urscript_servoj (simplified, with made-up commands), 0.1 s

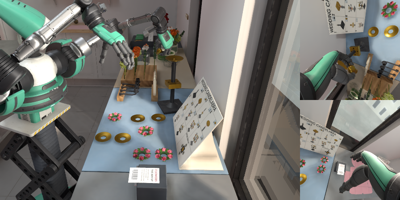R joints 126 28 -75 94 -94 103 -115, 452 -40 469, -1 0 -100, 100 0 -1, 96, tips 15 -12 123, 21 106 124, 4 106 125, -13 107 122, -28 104 102. L joints 135 55 -112 80 80 -111 -11, 459 453 385, -50 60 -62, -77 2 63, 21, tips 15 -30 124, 24 -66 125, 6 -66 125, -10 -43 56, -22 -41 51. Torso joints 294. Base. Camera 835 -762 743, -30 84 -46, 94 34 1
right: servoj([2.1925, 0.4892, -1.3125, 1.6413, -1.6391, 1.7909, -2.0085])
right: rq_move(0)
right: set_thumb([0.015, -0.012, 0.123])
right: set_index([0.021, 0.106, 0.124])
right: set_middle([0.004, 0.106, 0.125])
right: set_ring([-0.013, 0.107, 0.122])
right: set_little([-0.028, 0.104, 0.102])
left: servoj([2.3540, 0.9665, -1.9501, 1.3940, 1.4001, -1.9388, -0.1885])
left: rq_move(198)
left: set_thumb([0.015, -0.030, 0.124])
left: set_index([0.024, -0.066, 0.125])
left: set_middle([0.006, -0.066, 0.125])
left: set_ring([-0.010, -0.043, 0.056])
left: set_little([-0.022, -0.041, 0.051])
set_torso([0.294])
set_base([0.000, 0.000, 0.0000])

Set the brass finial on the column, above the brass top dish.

right: servoj([2.1942, 0.4890, -1.3116, 1.6398, -1.6383, 1.7922, -2.0097])
left: servoj([2.3772, 0.9593, -1.9747, 1.3451, 1.3757, -1.9344, 0.0405])
left: rq_move(238)
left: set_thumb([0.018, -0.057, 0.114])
left: set_index([0.022, -0.051, 0.120])
left: set_middle([0.006, -0.053, 0.119])
left: set_little([-0.021, -0.041, 0.051])
set_base([0.000, 0.000, -0.0001])
